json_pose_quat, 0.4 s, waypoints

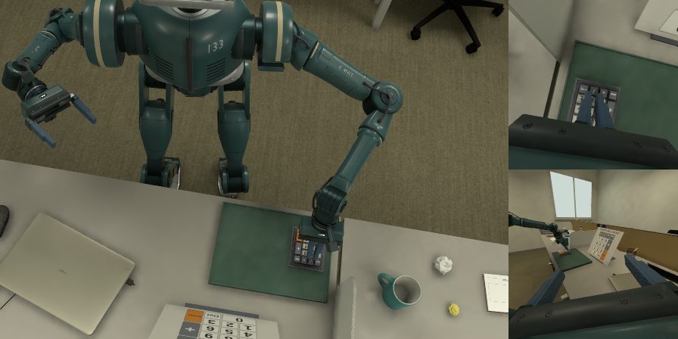R 284 -285 1016, 68 73 -7, 72 -65 25, 110. L 534 340 808, 40 -7 -91, -16 -99 0, 8. Base. Camera 889 55 2117, -42 9 -90, 2 100 9
{"right": {"position": [0.284, -0.285, 1.016], "rotation": [0.188, -0.629, -0.374, -0.656], "gripper": 0.110}, "left": {"position": [0.534, 0.340, 0.808], "rotation": [0.019, 0.975, -0.080, 0.206], "gripper": 0.008}, "base": [0.000, 0.000, 0.000]}

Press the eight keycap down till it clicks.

{"left": {"position": [0.534, 0.340, 0.806], "gripper": 0.000}}
